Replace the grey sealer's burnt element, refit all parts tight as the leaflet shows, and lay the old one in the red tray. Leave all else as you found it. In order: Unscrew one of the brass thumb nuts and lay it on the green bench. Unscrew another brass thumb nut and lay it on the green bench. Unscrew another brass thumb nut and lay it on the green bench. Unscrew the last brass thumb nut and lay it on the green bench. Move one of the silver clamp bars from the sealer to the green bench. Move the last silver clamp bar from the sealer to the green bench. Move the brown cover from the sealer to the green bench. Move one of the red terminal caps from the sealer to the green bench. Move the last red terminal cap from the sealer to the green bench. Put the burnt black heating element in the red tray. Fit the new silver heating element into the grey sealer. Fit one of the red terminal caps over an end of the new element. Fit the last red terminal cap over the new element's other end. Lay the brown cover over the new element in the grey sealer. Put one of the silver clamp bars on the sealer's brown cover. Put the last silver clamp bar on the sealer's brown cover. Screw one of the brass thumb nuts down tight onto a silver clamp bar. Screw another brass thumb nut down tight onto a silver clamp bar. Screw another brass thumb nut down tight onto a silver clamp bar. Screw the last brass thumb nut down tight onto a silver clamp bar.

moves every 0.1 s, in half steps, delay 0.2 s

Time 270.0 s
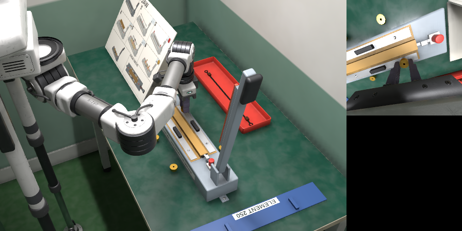C543 R503744516501600500480501598024e472685431

R495500497501620502500
R495500497502620501500
R495500497501620502500
R496500499501618502500
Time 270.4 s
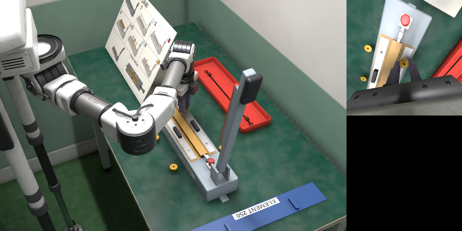C543 R503744515500600499559500581024e472685431

R496500499500612500510
R496500499500578500505
R496500499501542502500
hold
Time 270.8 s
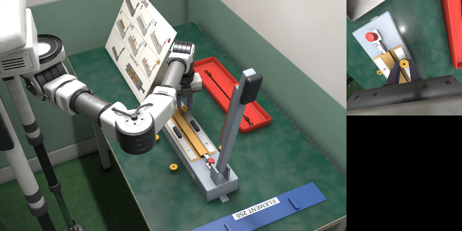C543 R503744515500600500599500512024e472684431

R498500499500504500500
hold
hold
hold
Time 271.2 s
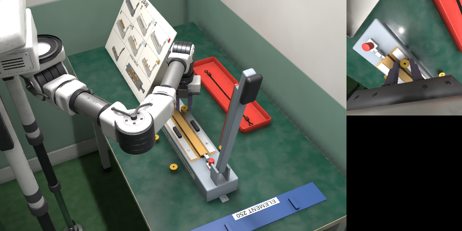C543 R503744515500600500600500493029e472684431

hold
R500500500500454500500
R500500500500406500500
R500500500500382500500
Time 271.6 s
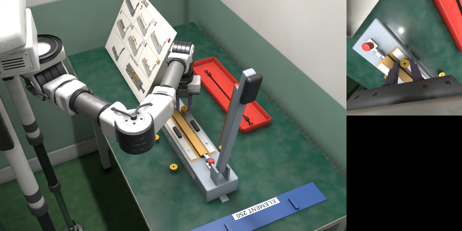C543 R503744515500600500600500495029e472684431

R499500502500382500500
R499500502500380500500e503508503
R498500501500380500500
R500500500500380500500
